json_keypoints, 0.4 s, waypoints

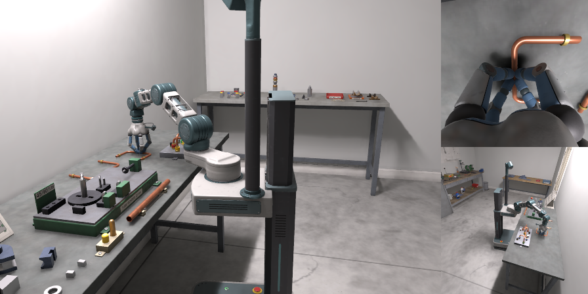R 562 -453 18, 0 0 -100, 86 50 0, 8, tips 0 -14 155, 13 0 155, 0 14 155, -14 0 155. Base. Camera -96 1363 606, 12 -95 -29, -99 -11 -2
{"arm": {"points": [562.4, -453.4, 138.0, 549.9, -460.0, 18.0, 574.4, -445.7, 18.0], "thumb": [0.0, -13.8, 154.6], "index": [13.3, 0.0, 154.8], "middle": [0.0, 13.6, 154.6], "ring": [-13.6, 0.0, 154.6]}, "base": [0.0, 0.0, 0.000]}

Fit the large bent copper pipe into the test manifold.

{"arm": {"points": [562.0, -453.0, 181.8, 553.8, -457.2, 61.7, 571.0, -447.0, 61.9], "thumb": [0.0, 8.2, 139.6], "index": [-19.6, 0.0, 128.8], "middle": [0.0, -19.4, 128.6], "ring": [19.4, 0.0, 128.6]}}
